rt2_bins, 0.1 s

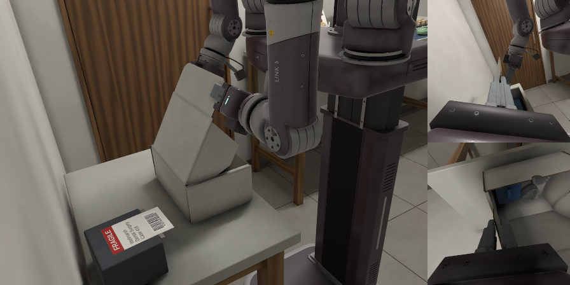R 347 -103 1016, 55 6 -83, -1 100 6, 16. L 356 85 1117, 1 -100 0, -85 -1 -53, 2. Base. Camera 647 672 1346, -37 -81 -46, -89 45 -8

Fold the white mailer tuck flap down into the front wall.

0 125 118 133 127 128 127 212 128 128 128 128 128 128 246 128 128 128
